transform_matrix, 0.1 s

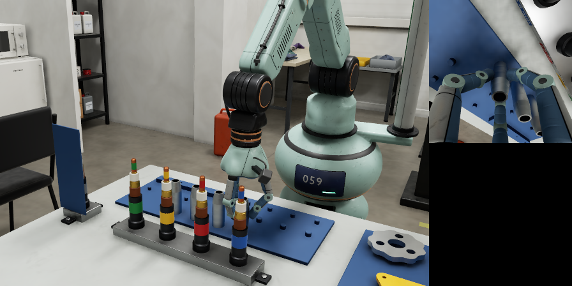R 497 -98 57, 0 0 -100, 22 -98 0, 22, tips 0 -19 146, 16 9 146, -16 9 146. Base. Camera 1252 136 469, -88 -35 -32, -37 93 2
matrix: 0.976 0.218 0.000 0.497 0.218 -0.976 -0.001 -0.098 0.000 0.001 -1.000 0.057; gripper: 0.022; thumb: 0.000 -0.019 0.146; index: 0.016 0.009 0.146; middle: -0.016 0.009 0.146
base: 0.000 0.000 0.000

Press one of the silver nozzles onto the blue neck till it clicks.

matrix: 0.976 0.218 0.000 0.497 0.218 -0.976 -0.001 -0.098 0.000 0.001 -1.000 0.064; gripper: 0.006; thumb: 0.000 -0.004 0.139; index: -0.003 -0.002 0.134; middle: 0.003 -0.002 0.134
